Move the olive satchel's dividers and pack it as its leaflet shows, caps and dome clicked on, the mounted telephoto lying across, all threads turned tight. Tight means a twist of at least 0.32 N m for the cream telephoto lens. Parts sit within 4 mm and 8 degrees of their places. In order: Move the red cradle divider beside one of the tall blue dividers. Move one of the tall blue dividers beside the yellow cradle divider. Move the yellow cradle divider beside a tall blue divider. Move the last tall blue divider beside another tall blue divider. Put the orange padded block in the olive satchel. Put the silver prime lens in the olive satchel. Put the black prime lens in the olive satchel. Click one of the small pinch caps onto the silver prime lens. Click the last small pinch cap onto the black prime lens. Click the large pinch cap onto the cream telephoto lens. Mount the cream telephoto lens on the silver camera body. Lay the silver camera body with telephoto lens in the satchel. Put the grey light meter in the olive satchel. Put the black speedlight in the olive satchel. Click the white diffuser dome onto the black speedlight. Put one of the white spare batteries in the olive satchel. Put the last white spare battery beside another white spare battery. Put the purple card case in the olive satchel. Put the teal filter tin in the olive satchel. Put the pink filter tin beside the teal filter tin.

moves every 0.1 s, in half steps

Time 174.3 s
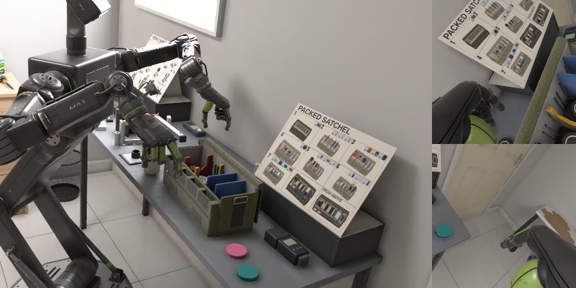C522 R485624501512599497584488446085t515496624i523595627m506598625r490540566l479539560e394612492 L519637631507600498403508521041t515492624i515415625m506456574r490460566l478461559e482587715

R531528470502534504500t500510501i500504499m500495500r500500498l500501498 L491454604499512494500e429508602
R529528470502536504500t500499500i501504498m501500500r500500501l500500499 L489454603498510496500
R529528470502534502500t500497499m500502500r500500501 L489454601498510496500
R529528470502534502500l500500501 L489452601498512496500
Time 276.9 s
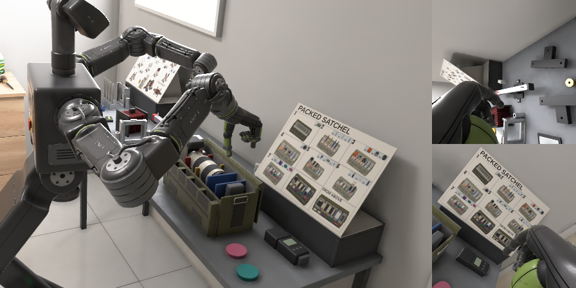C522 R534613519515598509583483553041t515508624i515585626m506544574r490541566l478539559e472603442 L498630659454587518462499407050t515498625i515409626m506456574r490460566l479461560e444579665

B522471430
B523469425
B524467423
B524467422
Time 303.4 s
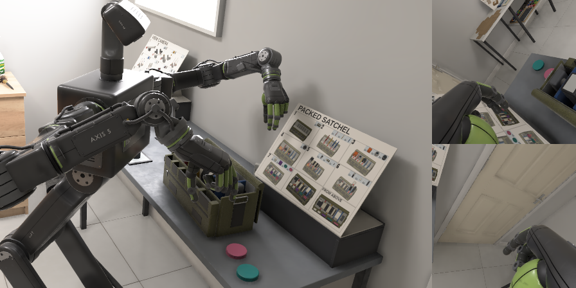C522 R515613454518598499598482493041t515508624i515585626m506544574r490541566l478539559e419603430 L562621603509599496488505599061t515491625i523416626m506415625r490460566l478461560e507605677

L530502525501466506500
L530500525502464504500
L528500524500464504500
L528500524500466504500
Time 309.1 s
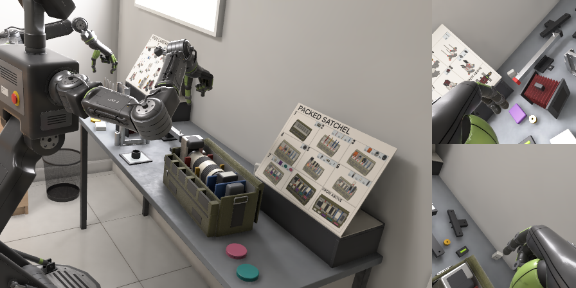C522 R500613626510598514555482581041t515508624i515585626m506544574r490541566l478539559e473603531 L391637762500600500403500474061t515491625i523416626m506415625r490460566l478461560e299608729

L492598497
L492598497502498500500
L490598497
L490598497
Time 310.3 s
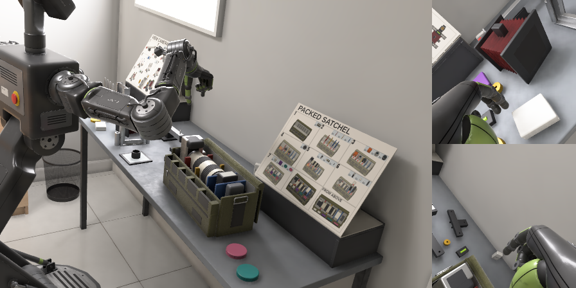C522 R500613626510598514555482581041t515508624i515585626m506544574r490541566l478539559e473603531 L387690761500600500404500472061t515491625i523416626m506415625r490460566l478461560e297619726

hold
R498498498
L500498498
L502498498
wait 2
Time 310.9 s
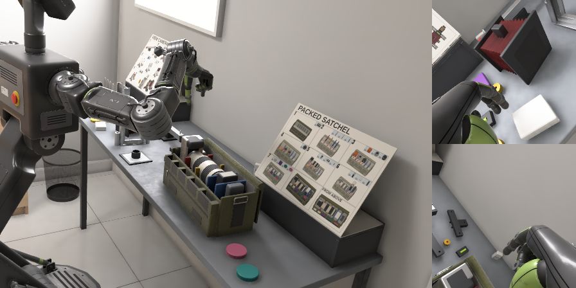C522 R500613626510598514555482581041t515508624i515585626m506544574r490541566l478539559e473603531 L388690761500600500404500472061t515491625i523416626m506415625r490460566l478461560e297619726

L498496500
hold
L501498494
L513502471502500500500
L524506450502502500500
L520518456
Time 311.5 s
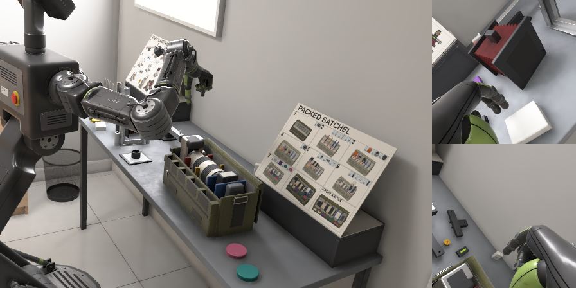C522 R500613626510598514555482581041t515508624i515585626m506544574r490541566l478539559e473603531 L391691755500600500404500473061t515491625i523416626m506415625r490460566l478461560e298620727

L510530475
L503532490
L498526498
L498516500
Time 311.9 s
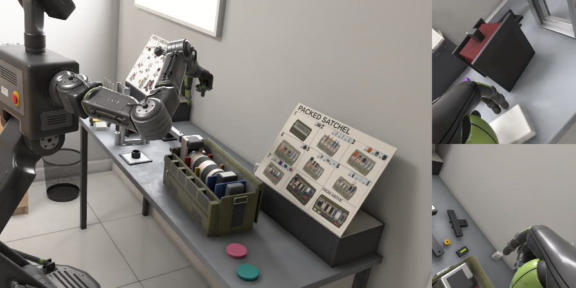C522 R500613626510598514555482581041t515508624i515585626m506544574r490541566l478539559e473603531 L392697752500600500404500473061t515491625i523416626m506415625r490460566l478461560e299623727

L498504500
hold
hold
Lt500496500i500504500m500505500
hold
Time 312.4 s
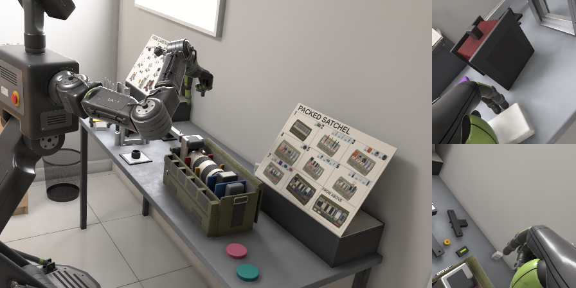C522 R500613625510598515555482581041t515508624i515585626m506544574r490541566l478539559e473603531 L392698752500600500404500473060t515491625i523416626m506416625r490460566l478461560e299623727

Li500504500m500505500
Lt500496500i500505500m500505500
Li500505500m500505500
Lt499496500i500505500m500505500
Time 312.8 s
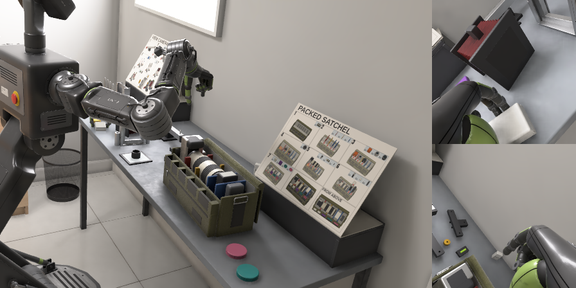C522 R500613626510598514555482581041t515508624i515585626m506544574r490541566l478539559e473603531 L392698752500600500404500473048t516486625i523423626m506423625r490460566l478461560e299623727

Lt499496500i500506500m500505500
Lt500496500i500506500m500505500
Lt501492499i500504499m500504499
Lt502473494i499512497m500511496r500500497l501500498
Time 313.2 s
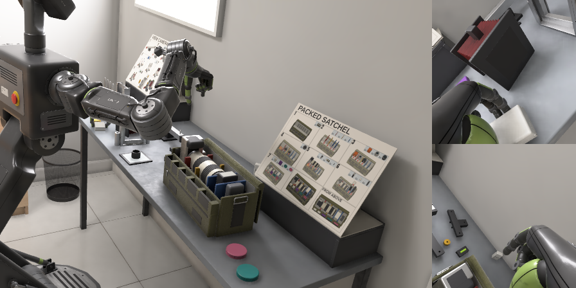C522 R500613626510598514555482581041t515508624i515585626m506544574r490541566l478539559e473603531 L392698752500600500404500473044t515485625i524427626m506427626r490460566l478461560e299623727

Lt504457485i498520494m500519492
Lt505453481i498523493m499522491r500500497l501500497
Lt505452481i497526492m499524491r500500497
Lt505453481r500500497l501500498
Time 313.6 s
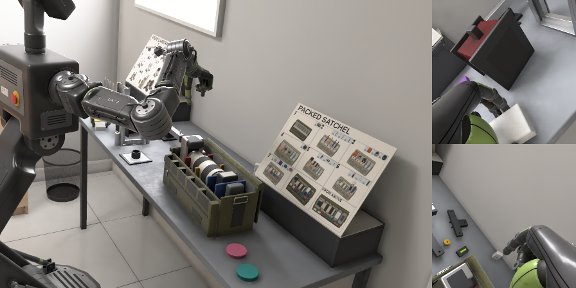C522 R500613626510598514555482581041t515508624i515585626m506544574r490541566l478539559e473603531 L392698752500600500404500473040t515482625i523427625m506427625r490460562l479461556e299623727

Lr500500497l501500498
Lr500500497l500500498
hold
L498494498m499524490r500499497l500500498
L500470498
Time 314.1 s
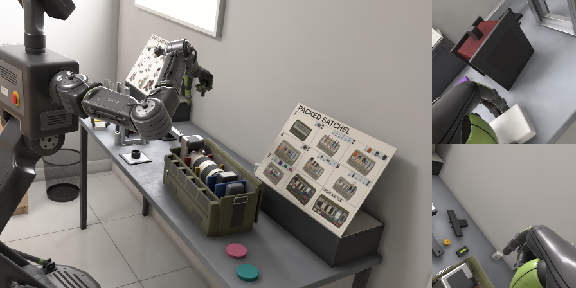C522 R500613626510598514555482581041t515508624i515585626m506544574r490541566l478539559e473603531 L392697752500600500404500473040t515482625i523427625m506427625r490460558l479461553e299623727

L500442500
L500416500r500499499l500499498
L501402494
L507396489500502500500
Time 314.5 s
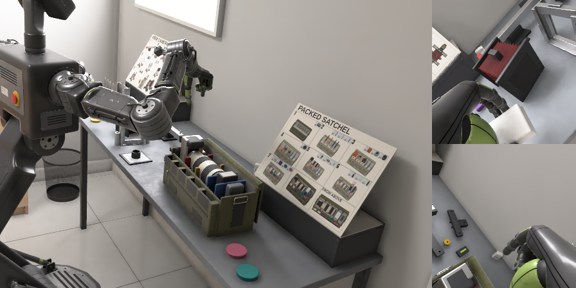C522 R500613625510598514555482581041t515508624i515585626m506544574r490541566l478539559e473603531 L392679752500600501404500473040t515482625i523427625m506427625r490459557l478460551e296618726

L516402479498506500500t504453480r499499499l500499499
L538426455498514500500e519482512
L558450431500520500500
L569464420500522500500
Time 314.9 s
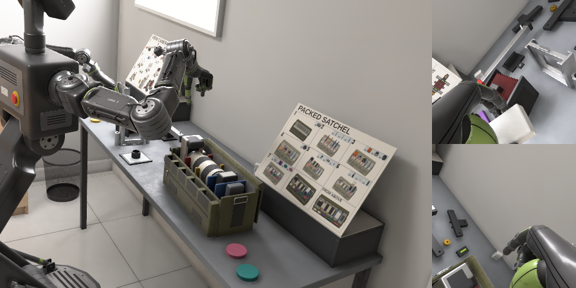C522 R500613625510598514555482581041t515508624i515585626m506544574r490541566l478539559e473603531 L401665741500600501401500484040t515482624i523427625m506427625r490458556l478459551e300614728

L569468420498522500500
L569468420498522500500
L567466419500524500500
L567466419500524500500
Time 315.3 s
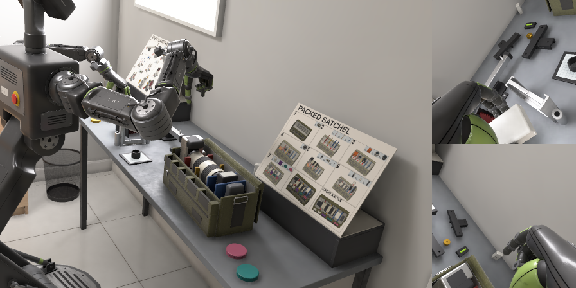C522 R500613625510598514555482581041t515508624i515585626m506544574r490541566l478539559e473603531 L416658724500600501400500501040t515482624i523427625m506427625r490458556l478459551e314616733

L567466419500522498500e581492513
L567468419498522498500e584488509
L567466419498522500500
L567468419500522500500
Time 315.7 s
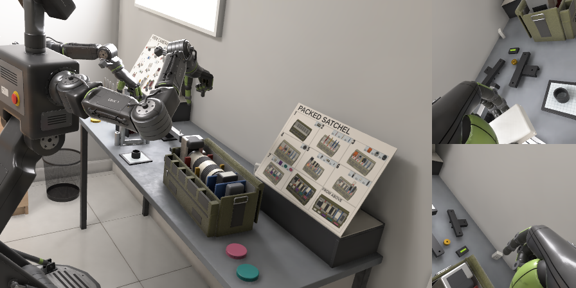C522 R500613625510598514555482581041t515508624i515585626m506544574r490541566l478539559e473603531 L431651706500600500402500518040t515482624i523427625m506427625r490458556l478459551e332614735

L567466419500522498500
L565466421500524498500
L565466421500524500500
L565466421498522500500e593478474
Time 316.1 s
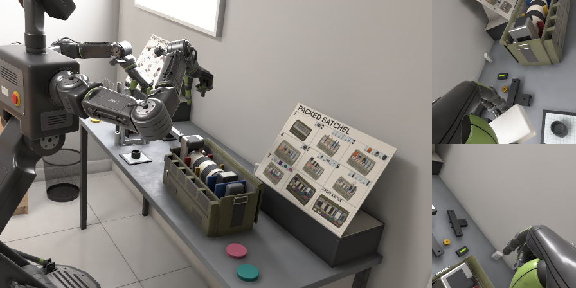C522 R500613625510598514555482581041t515508624i515585626m506544574r490541566l478539559e473603531 L446645689499600501406499535040t515482624i523427625m506427625r490458556l478459551e353611732

L565466421498522498500
L565466421500522498500
L563468423500522498500
L558468429500520498500
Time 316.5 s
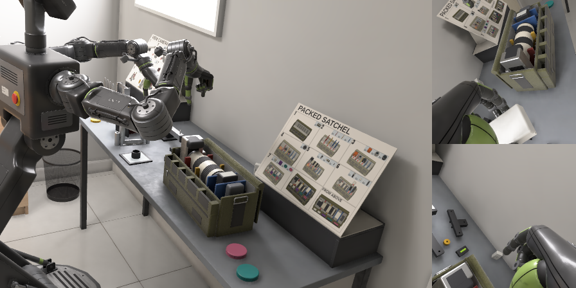C522 R500613625510598514555482581041t515508624i515585626m506544574r490541566l478539559e472603531 L460638672500600501413499550040t515482624i523427625m506427625r490458556l478459551e373607724

L547474440498516498500
L525484466
L505494490500504498500
hold
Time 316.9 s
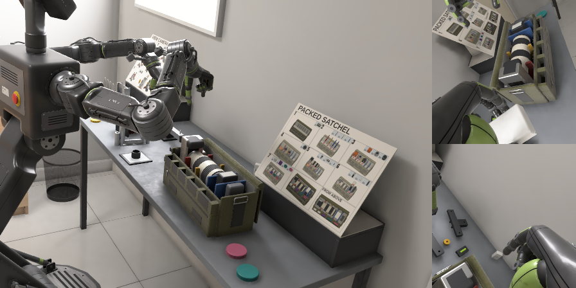C522 R500613625510598515555482581041t515508624i515585626m506544574r490541566l478539559e473603531 L465636665500600501417500555040t515482624i523427625m506427625r490458556l478459551e381606718

hold
L498498502500498500500
L498498500t503453481r500499499l500499500
B501498497
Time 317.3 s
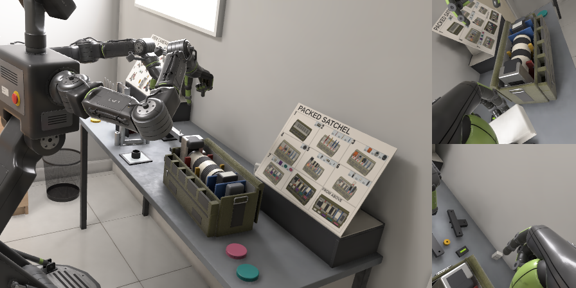C522 R500613625510598515555482581041t515508624i515585626m506544574r490541566l478539559e473603531 L465636666500600501416500555040t514482624i523427625m506427625r490457556l478458551e381606718

B505491488
B511480475
B517469462
B521460451
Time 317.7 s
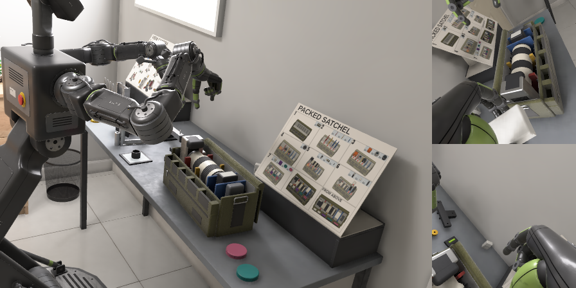C522 R510612611512598513562482576041t515508624i515585626m506544574r490541566l478539559e475603521 L479635654501600500421501561040t514482624i523427625m506427625r490457556l478458551e397606714

B525454442
B527449436
B528445432
B527445432
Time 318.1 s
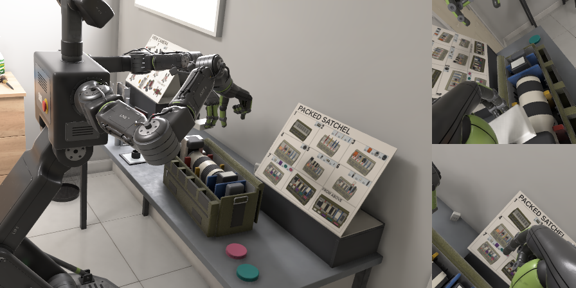C522 R533613574513598511576483563041t515508624i515585626m506544574r490541566l478539559e480603494 L511636622500600500435500576040t514482624i523427625m506427625r490457556l478458551e439606698

B527447434
B525451439
B522457446
B518465456
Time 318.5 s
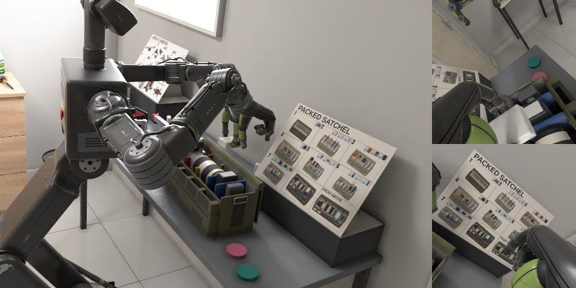C522 R546613536515598509586482548041t515508624i515585626m506544574r490541566l478539559e479603467 L532636588500600501449499586040t514482624i523427625m506427625r490457556l478458551e476605675

B514474467
Lt506453481 B509485480
hold
hold
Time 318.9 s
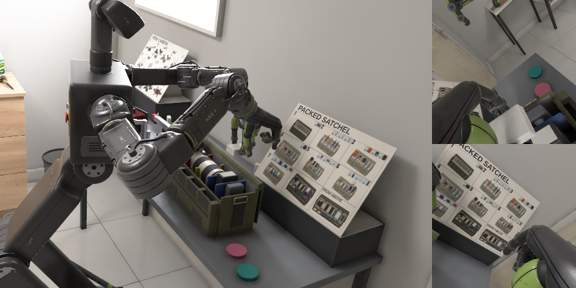C522 R547613526516598508588482544041t515508624i515585626m506544574r490541566l478539559e477602457 L537636579500600501453500588040t514482624i523427625m506427625r490457556l478458551e488606666

hold
hold
hold
hold
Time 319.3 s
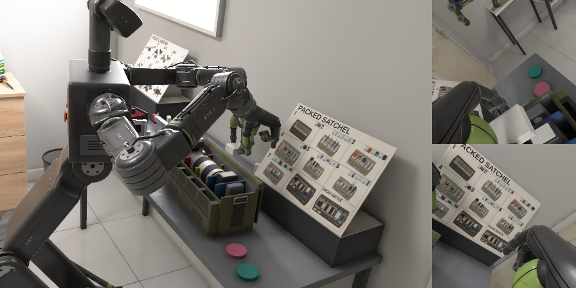C522 R547613527516598508588482544041t515508624i515585626m506544574r490541566l478539559e477603457 L537636579500600500453500588040t514482624i523427625m506427625r490457556l478458551e488606665

hold
hold
hold
hold
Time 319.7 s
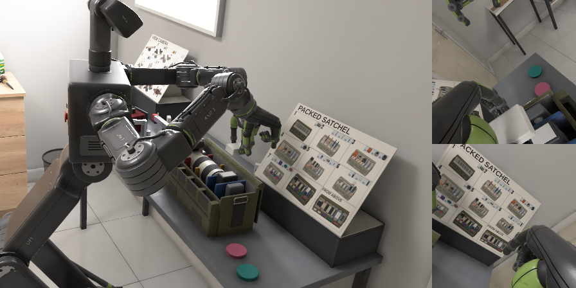C522 R547613527516598508588482544041t515508624i515585626m506544574r490541566l478539559e477603457 L537636579500600500453500588040t514482624i523427625m506427625r490457556l478458551e488606665

L496524502
L496550500
L496566502500502500500
L496566504
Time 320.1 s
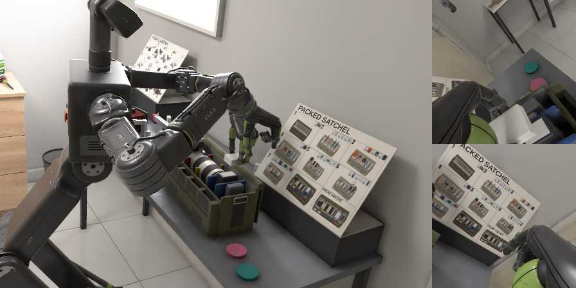C522 R547613527516598508588482544041t515508624i515585626m506544574r490541566l478539559e477603457 L536647579500600500454500589040t514482624i523427625m506427625r490457556l478458551e488611666

L496542504
hold
hold
hold
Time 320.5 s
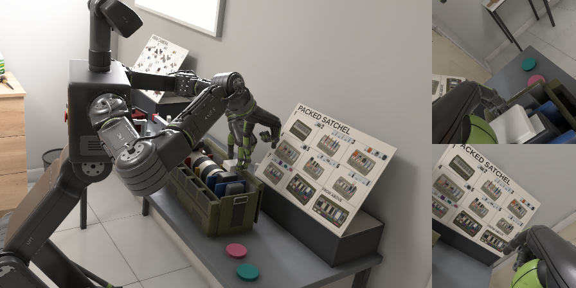C522 R547613527516598508588482544041t515508624i515585626m506544574r490541566l478539559e477603457 L536650579500600500454500589040t514482624i523427625m506427625r490457556l478458551e487614667

hold
hold
L498498504
hold
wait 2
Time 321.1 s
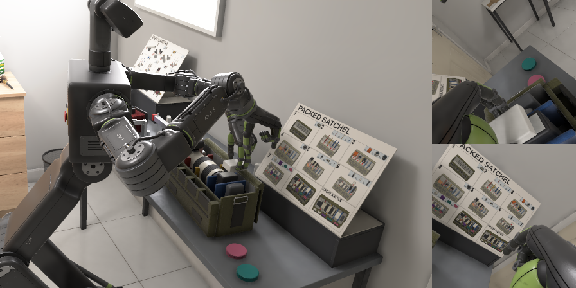C522 R547613527516598508588482544041t515508624i515585626m506544574r490541566l478539559e477603457 L536650579500600500454500589040t514482624i523427625m506427625r490457556l478458551e487614667

L486498501497500494500
L474500498493498487500
L468500499491498485500
L468502499491498485500e486506527
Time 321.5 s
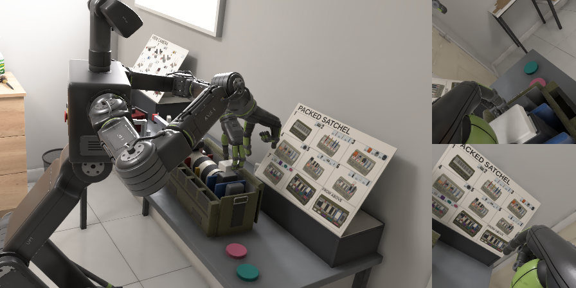C522 R547613527516598508588482544041t515508624i515585626m506544574r490541566l478539559e477603457 L532651579509599495454509588040t514482624i523427625m506427625r490457556l478458551e485616671

L476506498493498489500
L486512499497500494500
L494516499
L496516500
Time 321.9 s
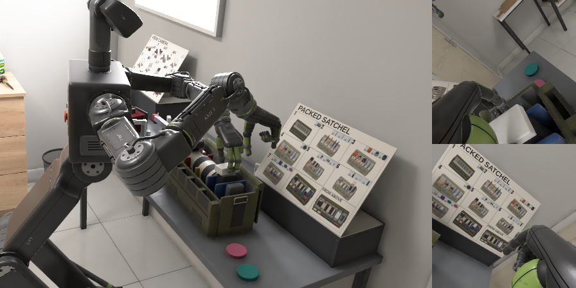C522 R547613527516598508588482544041t515508624i515585626m506544574r490541566l478539559e477603457 L530654578513599493454513588040t514482624i523427625m506427625r490457556l478458551e483618674

hold
L498500502
L502498500
L508498499
